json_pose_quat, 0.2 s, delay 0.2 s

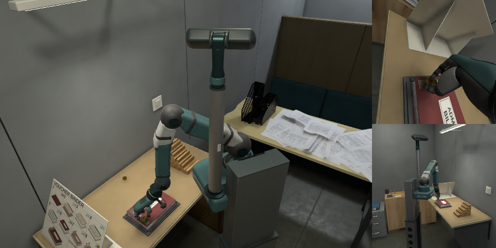R 137 462 72, 0 0 -100, 20 98 0, 9, tips 16 30 124, 16 64 125, 7 45 63. Base. Camera -771 536 1188, 79 -28 -54, -36 -93 -4
{"arm": {"position": [0.137, 0.462, 0.072], "rotation": [0.000, -0.099, -0.995, 0.001], "gripper": 0.009, "thumb": [0.016, 0.030, 0.124], "index": [0.016, 0.064, 0.125], "middle": [0.007, 0.045, 0.063]}, "base": [0.000, 0.000, 0.000]}

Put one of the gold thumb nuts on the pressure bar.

{"arm": {"position": [0.140, 0.463, 0.072], "rotation": [-0.001, -0.099, -0.995, 0.001], "gripper": 0.000, "thumb": [0.016, 0.045, 0.119], "index": [0.018, 0.048, 0.120]}}
